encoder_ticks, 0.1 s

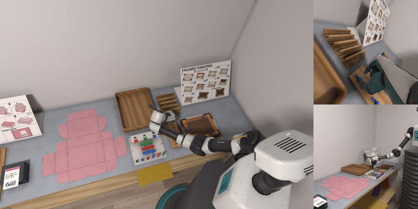R joints 28 6 52 -33 -95 111, 456 -405 56, -3 -6 -100, -40 -91 7, 13, tips 15 27 124, 15 67 126, 6 44 74, -10 40 66, -21 39 60. Torso joints 450. Base. Camera 256 311 1292, 22 -53 -82, -89 -46 6
2371,2119,2638,1675,962,3315,13,15,27,124,15,67,126,6,44,74,-10,40,66,-21,39,60,450,0,0,2048

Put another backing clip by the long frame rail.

2370,2119,2610,1677,986,3331,13,15,27,124,15,67,126,6,44,74,-10,40,66,-21,39,60,450,0,0,2048
